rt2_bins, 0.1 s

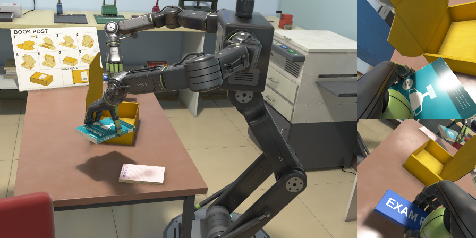R 505 -322 115, -11 0 -99, -14 99 1, 41, tips 16 20 124, 21 76 125, 4 77 125, -12 77 122, -27 72 109. L 481 252 128, -6 -8 -99, -75 66 -1, 96, tips 15 18 121, 21 -110 122, 4 -109 124, -12 -109 121, -28 -102 104. Base. Camera 291 1575 762, -4 -91 -40, -100 1 8

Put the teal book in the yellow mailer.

0 128 128 128 128 128 128 185 128 128 128 128 128 128 128 128 128 128 128 128 128 128 128 126 116 131 127 128 141 0 128 128 128 128 128 128 128 128 128 128 128 128 128 128 128 128 128 128
